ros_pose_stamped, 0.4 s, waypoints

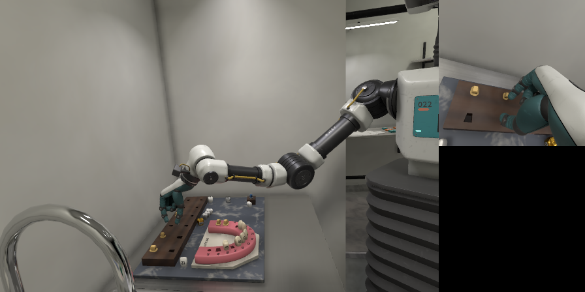R 608 -504 109, 18 9 -98, 47 -88 0, 15, tips 15 26 125, 16 68 126, 6 43 74, -10 40 66, -21 39 59. Base. Camera 891 244 486, -54 -82 -19, -82 56 -9
pose: {position: {x: 0.6082, y: -0.5040, z: 0.1091}, orientation: {x: -0.965, y: -0.240, z: -0.099, w: 0.024}}
gripper: {position: 0.0148}
thumb: {thumb_x: 0.0152, thumb_y: 0.0258, thumb_z: 0.1247}
index: {index_x: 0.0156, index_y: 0.0679, index_z: 0.1259}
middle: {middle_x: 0.0061, middle_y: 0.0434, middle_z: 0.0738}
ring: {ring_x: -0.0100, ring_y: 0.0402, ring_z: 0.0657}
little: {little_x: -0.0214, little_y: 0.0386, little_z: 0.0591}
base: {forward: 0.0000, left: 0.0000, turn_left: 0.000}

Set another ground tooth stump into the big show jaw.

pose: {position: {x: 0.6300, y: -0.5484, z: 0.0880}, orientation: {x: -0.925, y: -0.369, z: -0.082, w: 0.032}}
gripper: {position: 0.0147}
thumb: {thumb_x: 0.0154, thumb_y: 0.0258, thumb_z: 0.1248}
index: {index_x: 0.0155, index_y: 0.0676, index_z: 0.1259}
middle: {middle_x: 0.0057, middle_y: 0.0435, middle_z: 0.0740}
ring: {ring_x: -0.0101, ring_y: 0.0405, ring_z: 0.0662}
little: {little_x: -0.0211, little_y: 0.0385, little_z: 0.0590}
base: {forward: -0.0002, left: 0.0001, turn_left: 0.000}
